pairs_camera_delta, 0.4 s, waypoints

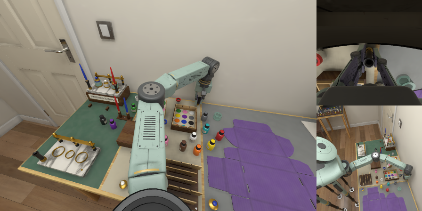R 254 -28 794, 2 68 73, 97 16 -17, 16. Base. Camera 547, 0 -73 -68

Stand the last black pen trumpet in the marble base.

position x=-33 y=-23 z=-53 rotation rx=+0.1 ry=+0.0 rz=+0.0 grip=-6 | base forward=+0 left=+0 turn_left=+0.0
